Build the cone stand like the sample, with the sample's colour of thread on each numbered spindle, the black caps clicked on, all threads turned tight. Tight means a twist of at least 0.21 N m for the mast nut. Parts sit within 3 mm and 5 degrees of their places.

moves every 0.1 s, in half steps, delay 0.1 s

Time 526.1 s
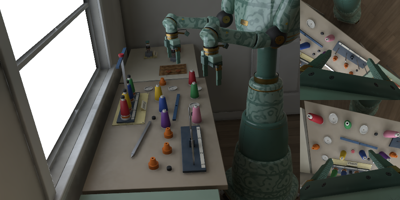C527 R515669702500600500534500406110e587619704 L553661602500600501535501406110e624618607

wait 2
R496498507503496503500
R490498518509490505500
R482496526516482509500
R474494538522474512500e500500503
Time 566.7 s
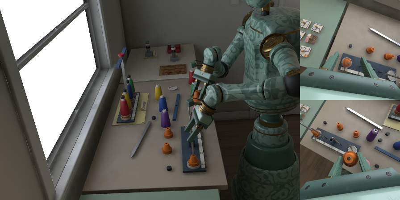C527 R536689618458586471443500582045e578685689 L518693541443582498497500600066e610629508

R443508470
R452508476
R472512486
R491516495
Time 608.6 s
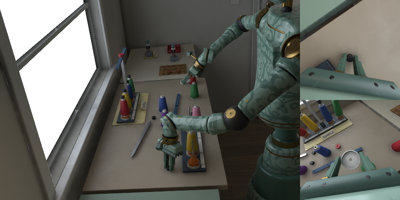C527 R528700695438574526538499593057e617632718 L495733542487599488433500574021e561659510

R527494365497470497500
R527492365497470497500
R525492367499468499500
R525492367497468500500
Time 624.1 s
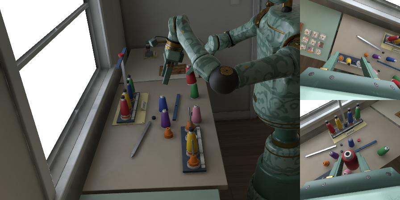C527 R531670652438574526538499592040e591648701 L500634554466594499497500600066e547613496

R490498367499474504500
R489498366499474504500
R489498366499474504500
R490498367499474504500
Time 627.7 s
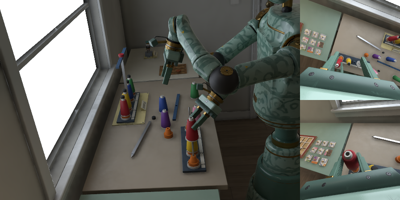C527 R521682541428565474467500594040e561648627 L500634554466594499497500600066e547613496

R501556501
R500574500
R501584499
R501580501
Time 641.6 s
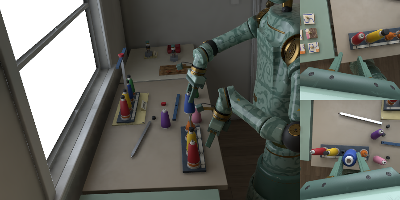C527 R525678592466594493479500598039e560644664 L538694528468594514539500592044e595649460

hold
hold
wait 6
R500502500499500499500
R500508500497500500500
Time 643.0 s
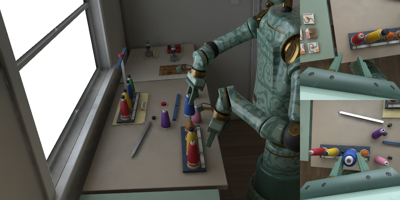C527 R524682592466594492479501598039e562647664 L538694528468594514539500592044e595649460

R500538500e518530498
R501556501
R503574500
R501586501
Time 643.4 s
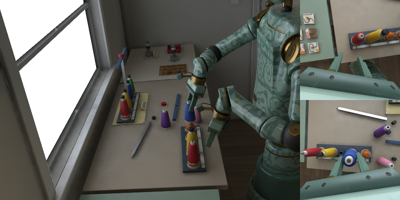C527 R524691592466594492479501598039e565652663 L538694528468594514539500592044e595649460

R500582500
R500568500
R501548499
R503534500
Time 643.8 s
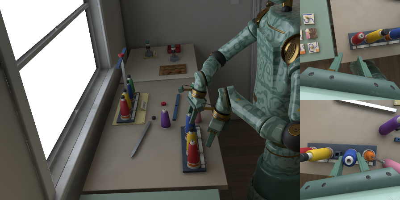C527 R524707592466594492479501598039e570659663 L538694528468594514539500592044e595649460

R501516501
R501504501
hold
hold
R500500500500500500515
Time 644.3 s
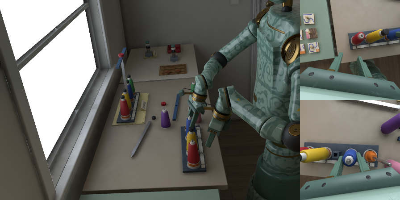C527 R524711592466594492479501598039e571661663 L538694528468594514539500592044e595649460

hold
hold
hold
R509486502 L490494508
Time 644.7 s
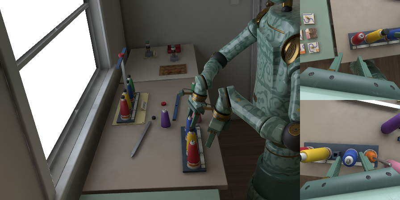C527 R524711592466594492479501598054e571661663 L538694528468594514539500592044e595649460

R523460504 L471486523
R536430508 L445482540
R549406512 L421482555
R553412534501498499514 L409488566
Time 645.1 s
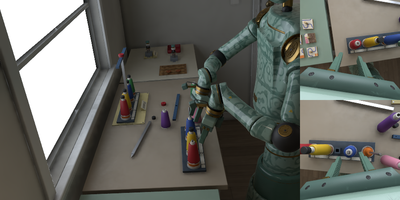C527 R530701593466594492479501598054e571659665 L530691533469594514539500592044e589652465

R549442571501494499500e515476573 L403494569e418526591
R544474601500492497500e542486600 L403500569499500501500e427520593
R540498611500490497500e562488607 L409508569e437512591
R531512597501492499500e566488591 L422514557e453506579
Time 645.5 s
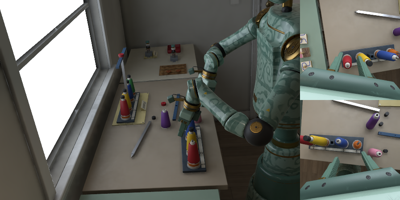C527 R539690608466594490475501597068e574654679 L510691548469594513540500592044e572657483

R522520568501494499500 L448516537
R513516539501496499500 L470514519
R507508517
hold
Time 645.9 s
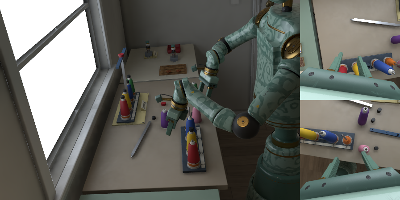C527 R543693621467594489471501596068e585652694 L500694555469594513539500592044e565658495

L500498500
R501500499 L500500500500500500500
hold
hold
hold
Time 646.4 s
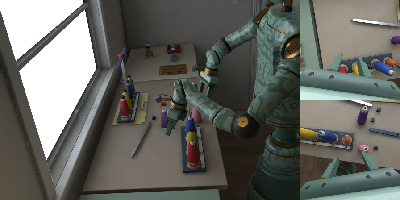C527 R543694621468594490471501596068e585652694 L500694555469594513540500592044e565658495

hold
B503496495
B507490486
B513483476
B517476466
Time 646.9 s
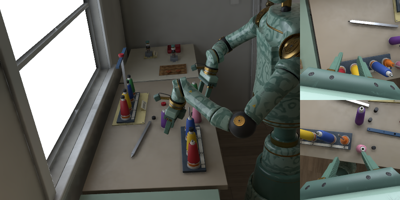C527 R543693625467594491473500596068e586652696 L498694560469594514542500591044e563658498

B521471459
B524466454
B525464451
B525464450
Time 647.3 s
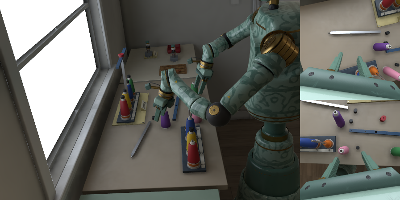C527 R541694650466594495485500599068e592652713 L488694591471594518553500585044e546658519

L501498501 B525465451
B524467454
B520472461
B516478469
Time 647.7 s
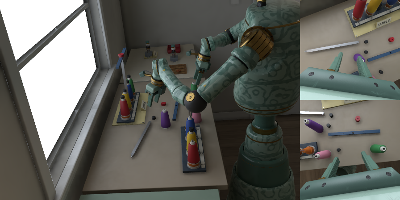C527 R542694678466594499499501600068e602652734 L481694627474594521564500577044e529658548

B512484478
B507491487
hold
hold
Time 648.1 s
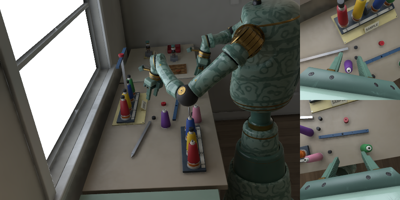C527 R544694689466594501505501600068e608652743 L480694641475594523568501573044e522658563

hold
hold
hold
R499502531500490500500 L501520511498488496500
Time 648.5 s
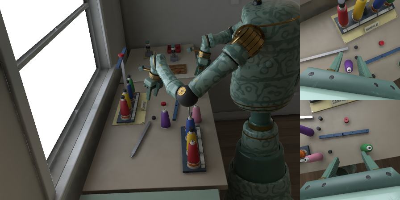C527 R544694688466594501505501600068e608652743 L480694641475594523568500573044e522658563

R499504561500478500500 L501544523495476490500
R498506592500468500500 L502568537494464486500
R498510603500464500500 L501582547492456485500
R498524574501474501500 L502586545491452486500
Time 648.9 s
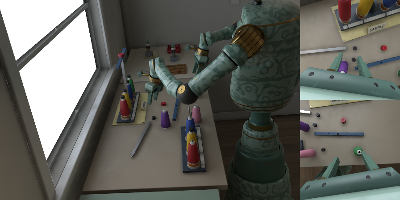C527 R543695703466594496488500599068e616648749 L481704646479597515553498585044e523659571

R499534537501486501500 L503582538491456489500
R499526510 L503566521495474493500
R501508501 L500544508499490499500
L499524501
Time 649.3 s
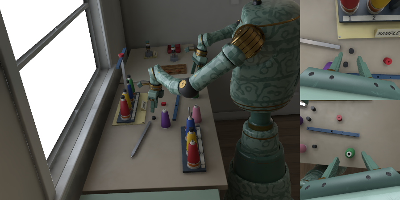C527 R543700710467594493478500598068e623645751 L481720653484599505530500595044e526660587

hold
hold
R500500500
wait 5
R500498497
hold
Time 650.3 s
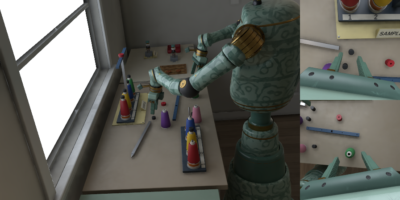C527 R543700710467594493479500598068e623645751 L481722653483598505530500595044e527661588

hold
hold
R493526493 L495524506
R485552487500498500500 L491548513
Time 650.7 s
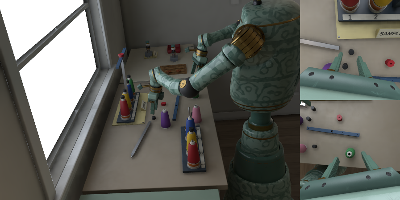C527 R543700710466594493479500598068e623645751 L481722653483598505530500595044e527661588

R488568486 L492556512
R495566493 L496546504
R501558499 L501526499
R503548500
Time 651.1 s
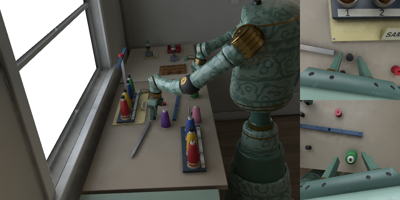C527 R541714708467594492478500597068e621652747 L479733655483598505530500595044e528660594

R501526499 L500500500
R501510499
hold
L503500500500500500468
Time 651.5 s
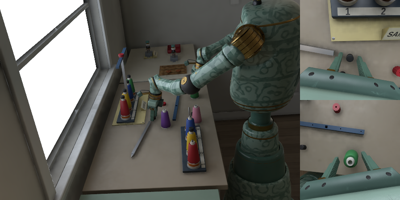C527 R541719708467594493478500598068e621654745 L479733655483598505530500595044e529660595

hold
hold
L500498500
R500498500500500500468
hold
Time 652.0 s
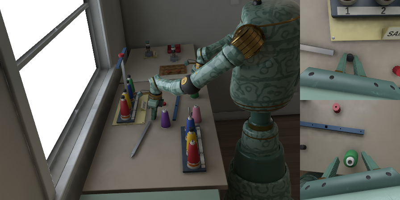C527 R541719708467594493478500598068e622654745 L479733655483598505530500595021e529660595

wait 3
R501500499500500500497
hold
hold
L498472493501498499500
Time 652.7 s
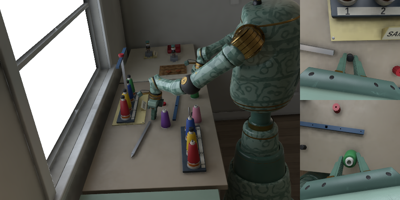C527 R541719708467594492478500598038e622654745 L479733655483598505530500595021e529660595

L495446479501492499500
L481444440501474496500
L473456401501454493500
R500500500 L478464378501442493500
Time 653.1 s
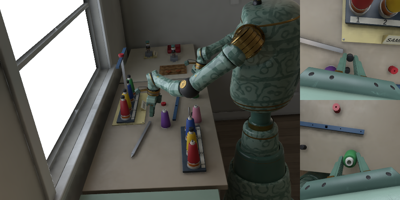C527 R541719708467594492478500598038e622654745 L477724647484599504518499598021e526661588

L495464371501438493500
L516462375500436494500
L535462378498434493500
L545464379498432493500
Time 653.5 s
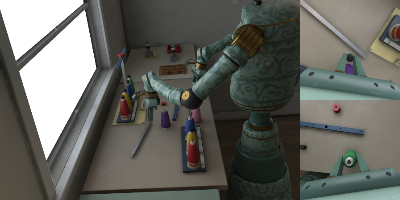C527 R541719708467594492478500598038e622654746 L477716622488599499473497596021e527664566

L547464381498434493500
L549462380497434495500
L550462378496434496500
L549464380496434496500
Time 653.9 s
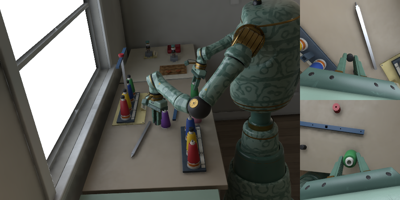C527 R541719708467594492478500598038e622654746 L486709597493600494432499574021e532663544

L550464381494432497500e531446394
L555462382494430497500e537434396
L560462385494430500500
L572464390494434500500
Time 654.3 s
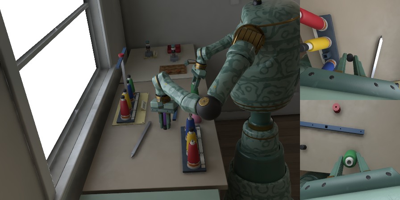C527 R541719708467594492478500598038e622654745 L497701573497599489406501533021e538652522

L580466399493442499500
L586466410493450499500
L588470426494456500500
L575476444497464500500e505312488
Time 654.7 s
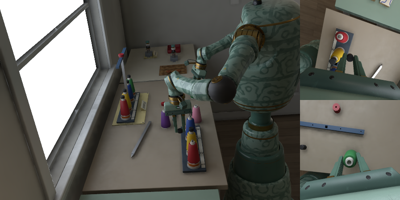C527 R541719708467594492478500598038e622654745 L513695553502599484400501494021e547625502

L555482460499474499500e505370507
L529490477499484499500
L512496489
hold
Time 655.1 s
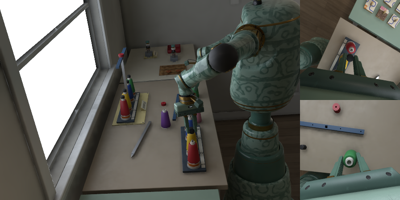C527 R541719708467594492478500598038e622654745 L523692546504598483402501478021e548597502

hold
hold
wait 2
L499506486
L498514472501500499500
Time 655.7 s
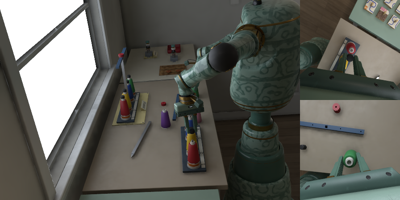C527 R541719708467594492478500598038e622654745 L523692545505598483402501478021e548596502

L499518477
L500520492
L501522499
L500522500
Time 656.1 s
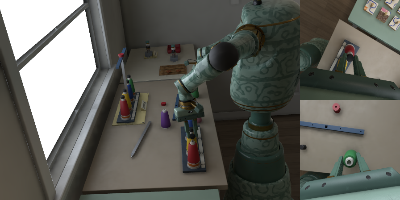C527 R541719708467594492478500598038e622654745 L523696542505599484402502478021e548596502

L500518500
L500512500
L500506500
L501502501500500500513
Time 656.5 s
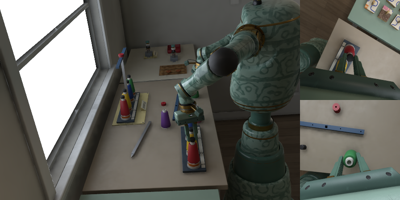C527 R541719708467594492478500598038e622654745 L523699542505599484402502478021e548600501

hold
hold
hold
L500496500
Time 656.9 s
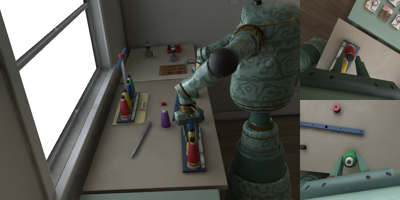C527 R541719708467594492478500598038e622654745 L523699542505598484402502478034e548600501

L500484500
L501472499
L503476494
L501486490
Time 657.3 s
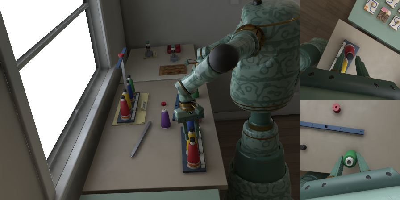C527 R541719708467594492478500598038e622654745 L523696541505599484402501478034e548597501

L500494492
hold
hold
L500500500500500500474
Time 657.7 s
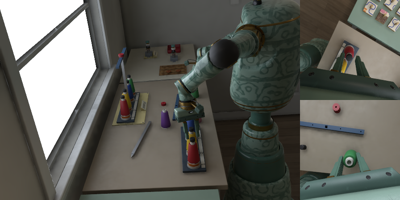C527 R541719708467594492478500598038e622654745 L523695540505599484402502478034e549593502

hold
hold
hold
hold
L503510500
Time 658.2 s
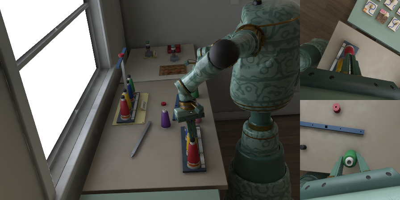C527 R541719708467594492478500598038e622654745 L523695540505599484402502478005e549594502

L503520500
L501524499
L500526497
L501532496
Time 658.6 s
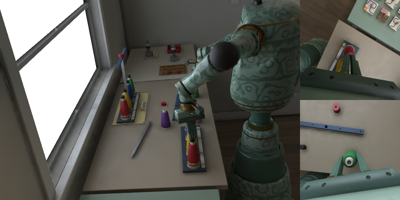C527 R541719708467594492478500598038e622654745 L523697541505599484402501478005e548596502

L503536494
L503538494500500497500
L496502496500500500500
hold
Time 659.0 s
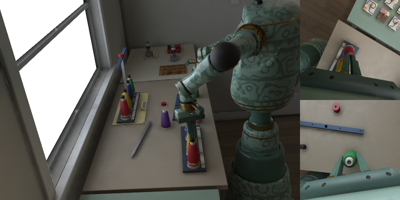C527 R541719708466594492478500598038e621654745 L523697541504598483402501479005e548596501

hold
hold
hold
L501498501501500499500
